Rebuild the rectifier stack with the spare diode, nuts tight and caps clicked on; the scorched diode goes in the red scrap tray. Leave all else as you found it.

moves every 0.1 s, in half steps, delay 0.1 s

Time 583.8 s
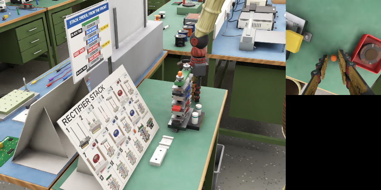C528 R558669556501600500488500599030e591504526

hold
hold
hold
hold
hold
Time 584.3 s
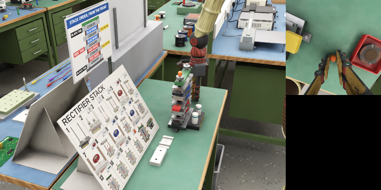C528 R558669556501600500488500599015e591504526

hold
hold
hold
hold
hold
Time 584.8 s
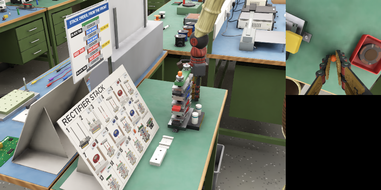C528 R558669556501600500488500599013e591504526

R502498497
R502500497
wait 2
R502472497
R502442497
R500406497
R501388493
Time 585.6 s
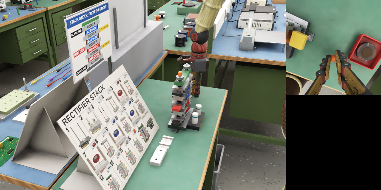C528 R558659556500600500488500599013e594495524

R496376489
R494376485
R488378480
R484380475
R479382465
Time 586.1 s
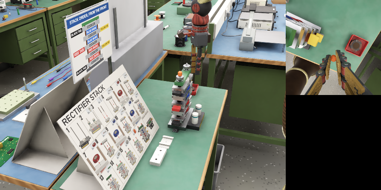C528 R555627552500600500488500599013e602471513

R474388456
R463398440
R458414428
R453444421
R453474427
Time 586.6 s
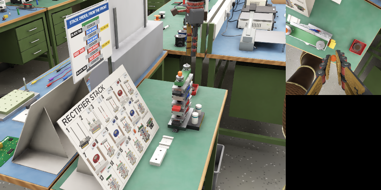C528 R545604536501600501488499599013e606456498

R469504450
R484520475
R497516490
hold
hold
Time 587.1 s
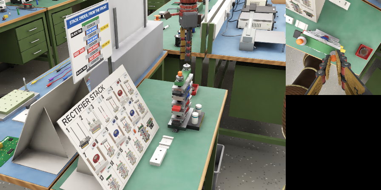C528 R541607529501600500488500599013e602458495

R502496497
hold
hold
R503508500
R506516499
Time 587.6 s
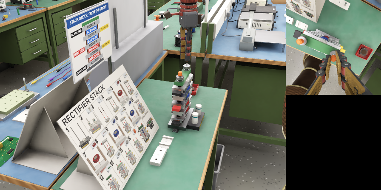C528 R541607529501600500488500599013e602458495

R504518498
R501514498
R502506497502500501500
R502500497
hold
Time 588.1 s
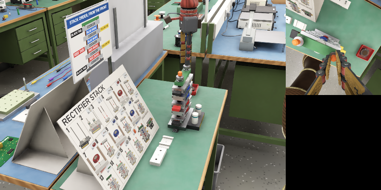C528 R541611529500600500488500599013e601460496

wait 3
R502494497
hold
hold
R502504497
R502514497
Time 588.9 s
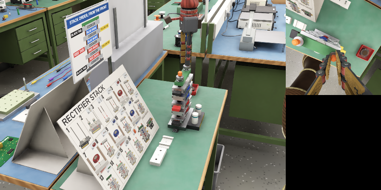C528 R541611529500600500488500599013e600461496

hold
R502516497
hold
hold
R502504497
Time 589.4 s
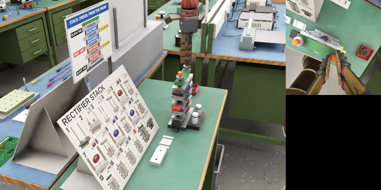C528 R541611529501600500488500599013e600461497

R502494497
R502492497
hold
R502490497
hold
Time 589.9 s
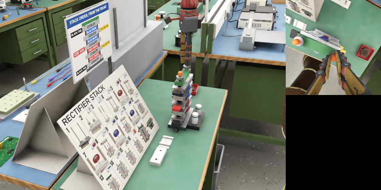C528 R541611529501600500488500599013e601460496

R502490497500500500516
hold
hold
hold
hold
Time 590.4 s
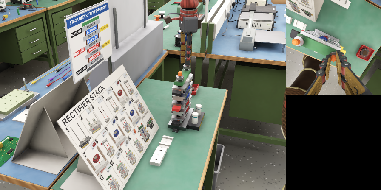C528 R541611529501600500488500599014e601460496

hold
hold
hold
R503494500
R502472497
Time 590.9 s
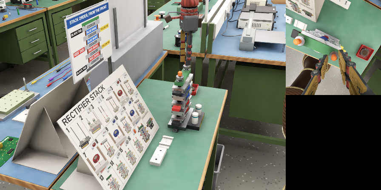C528 R541610529501600500488500599030e601460496

R507442495500500500540
R515416491
R528404487
R548410482
R563424476
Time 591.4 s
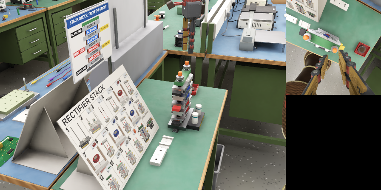C528 R545592528500600500488500599031e614447489

R565450473
R557470476
R534488486
hold
R501500498
